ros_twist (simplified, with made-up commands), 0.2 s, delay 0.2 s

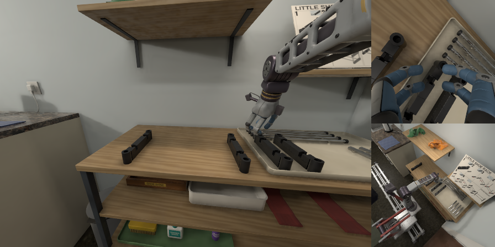R 864 -49 83, 38 -5 -92, 57 -77 28, 33, tips 18 -25 131, 18 24 130, -18 24 131, -18 -24 131. Base. Head 7 18. Camera 327 201 271, 94 11 -31, 12 -99 0

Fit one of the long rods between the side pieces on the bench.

twist: {linear: {x: 0.038, y: -0.117, z: -0.007}, angular: {x: -0.26, y: -0.10, z: 0.63}}
gripper: {position: 0.033}
thumb: {thumb_x: 0.000, thumb_y: 0.000, thumb_z: 0.000}
index: {index_x: 0.000, index_y: 0.000, index_z: 0.000}
middle: {middle_x: 0.000, middle_y: 0.000, middle_z: 0.000}
ring: {ring_x: 0.000, ring_y: 0.000, ring_z: 0.000}
cmd_vel: {linear: {x: 0.000, y: 0.000}, angular: {z: 0.00}}
head: {pan: 0.00, tilt: 0.00}
